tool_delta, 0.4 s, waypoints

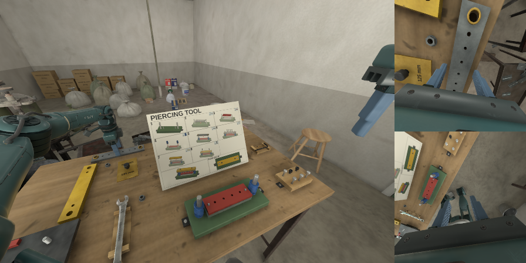R 308 114 183, 0 100 0, 91 0 -41, 46. L -413 441 536, 1 100 1, -38 -1 92, 62. Base. Camera 473, 0 53 85, 100 0 0

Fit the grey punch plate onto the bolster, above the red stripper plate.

R500500500 L501499516 B500500500
